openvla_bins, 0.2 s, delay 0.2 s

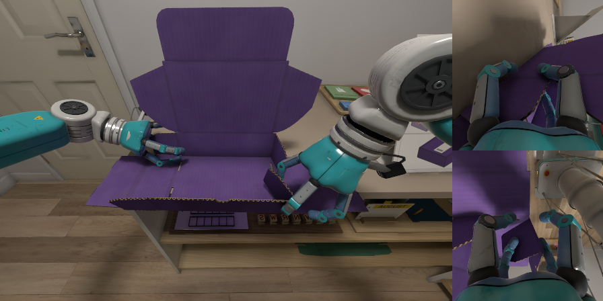R 126 85 290, -26 72 64, -71 31 -63, 53, tips 0 -33 123, 33 0 123, 0 34 123, -33 0 123. L -118 -8 413, 91 25 34, 31 -94 -16, 46, tips 0 30 123, 30 0 123, 0 -29 124, -30 0 123. Base. Head 0 41. Camera 306, 0 -75 -66

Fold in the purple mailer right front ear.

116 128 128 128 128 128 106 128 128 128 128 128 128 128 128 128 128 128 128 128 128 128 128 128 128 142 128 128 128 128 128 128 128 128 128 128 128 128 128 128 128 128 128
